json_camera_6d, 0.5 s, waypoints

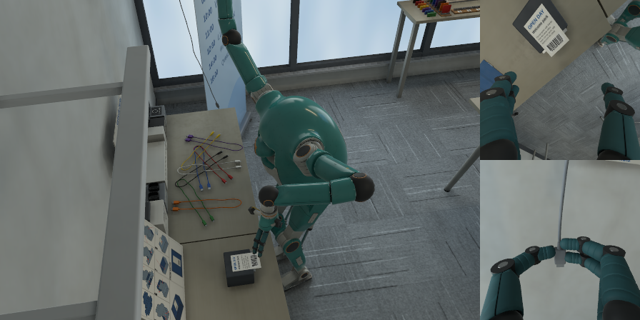R -293 -764 1962, -90 42 -8, 36 63 -69, 8, tips 0 -15 130, 12 8 130, -12 13 131. L 107 292 1602, 4 73 68, 60 -56 57, 126, tips 0 75 145, 12 -74 147, -12 -74 147. Base. Camera 2312, -5 -73 -69
{"right": {"position": [-0.293, -0.764, 1.962], "rotation": [0.237, 0.649, 0.723, 0.361, 0.632, -0.685], "gripper": 0.008, "thumb": [0.000, -0.015, 0.130], "index": [0.012, 0.008, 0.130], "middle": [-0.012, 0.013, 0.131]}, "left": {"position": [0.107, 0.292, 1.602], "rotation": [-0.798, -0.385, 0.464, 0.601, -0.563, 0.568], "gripper": 0.126, "thumb": [0.000, 0.075, 0.145], "index": [0.012, -0.074, 0.147], "middle": [-0.012, -0.074, 0.147]}, "base": [0.000, 0.000, 0.000]}

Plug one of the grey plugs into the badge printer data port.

{"right": {"position": [-0.292, -0.777, 1.954], "rotation": [0.234, 0.651, 0.722, 0.345, 0.639, -0.687], "gripper": 0.000, "thumb": [0.000, -0.003, 0.123], "index": [0.012, 0.000, 0.126], "middle": [-0.012, 0.002, 0.126]}, "left": {"position": [0.107, 0.292, 1.602], "rotation": [-0.798, -0.385, 0.463, 0.601, -0.562, 0.568], "gripper": 0.126, "thumb": [0.000, 0.075, 0.145], "index": [0.012, -0.074, 0.147], "middle": [-0.012, -0.074, 0.147]}, "base": [0.000, 0.000, 0.000]}
